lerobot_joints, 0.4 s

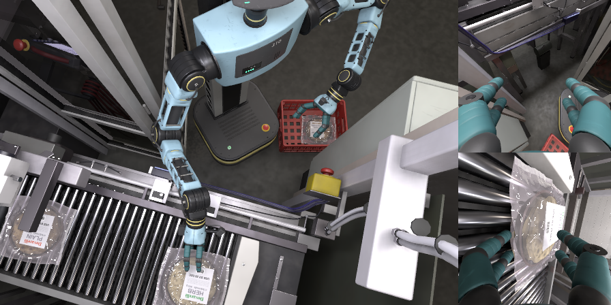R joints 9 32 11 109 6 -75 31, 555 -495 927, 67 -44 -59, 49 -33 80, 68, tips 19 -43 131, 19 42 131, -19 42 131, -19 -44 131. L joints -9 72 -27 132 92 -31 29, 335 108 834, 22 -79 -57, -97 -17 -14, 95, tips 18 55 131, 19 -56 131, -19 -55 131, -19 55 131. Torso joints 656. Camera 525 -363 2010, -20 12 -97, 49 87 1
{"right_j1.pos": 8.7, "right_j2.pos": 32.4, "right_j3.pos": 11.3, "right_j4.pos": 109.2, "right_j5.pos": 6.3, "right_j6.pos": -74.6, "right_j7.pos": 30.9, "right_grip.pos": 61, "right_thumb_x.pos": 18.6, "right_thumb_y.pos": -42.6, "right_thumb_z.pos": 131.0, "right_index_x.pos": 18.6, "right_index_y.pos": 41.9, "right_index_z.pos": 131.2, "right_middle_x.pos": -18.6, "right_middle_y.pos": 42.1, "right_middle_z.pos": 131.2, "right_ring_x.pos": -18.6, "right_ring_y.pos": -43.7, "right_ring_z.pos": 130.9, "left_j1.pos": -9.4, "left_j2.pos": 71.9, "left_j3.pos": -27.4, "left_j4.pos": 132.4, "left_j5.pos": 91.7, "left_j6.pos": -31.0, "left_j7.pos": 29.1, "left_grip.pos": 85, "left_thumb_x.pos": 18.5, "left_thumb_y.pos": 55.3, "left_thumb_z.pos": 131.1, "left_index_x.pos": 18.6, "left_index_y.pos": -55.5, "left_index_z.pos": 131.1, "left_middle_x.pos": -18.6, "left_middle_y.pos": -55.5, "left_middle_z.pos": 131.4, "left_ring_x.pos": -18.6, "left_ring_y.pos": 55.3, "left_ring_z.pos": 131.2, "t1.pos": 656.1}

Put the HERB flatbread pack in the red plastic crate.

{"right_j1.pos": 12.4, "right_j2.pos": 33.1, "right_j3.pos": 10.6, "right_j4.pos": 99.1, "right_j5.pos": 3.9, "right_j6.pos": -62.3, "right_j7.pos": 30.3, "right_grip.pos": 60, "right_thumb_x.pos": 18.6, "right_thumb_y.pos": -41.5, "right_thumb_z.pos": 131.1, "right_index_x.pos": 18.6, "right_index_y.pos": 42.1, "right_index_z.pos": 131.2, "right_middle_x.pos": -18.6, "right_middle_y.pos": 42.4, "right_middle_z.pos": 131.2, "right_ring_x.pos": -18.6, "right_ring_y.pos": -40.7, "right_ring_z.pos": 131.0, "left_j1.pos": -9.4, "left_j2.pos": 71.9, "left_j3.pos": -27.4, "left_j4.pos": 132.4, "left_j5.pos": 91.7, "left_j6.pos": -31.1, "left_j7.pos": 29.1, "left_grip.pos": 84, "left_thumb_x.pos": 18.4, "left_thumb_y.pos": 55.4, "left_thumb_z.pos": 131.0, "left_index_x.pos": 18.6, "left_index_y.pos": -54.9, "left_index_z.pos": 131.3, "left_middle_x.pos": -18.6, "left_middle_y.pos": -55.3, "left_middle_z.pos": 131.7, "left_ring_x.pos": -18.6, "left_ring_y.pos": 55.1, "left_ring_z.pos": 131.4, "t1.pos": 656.1}
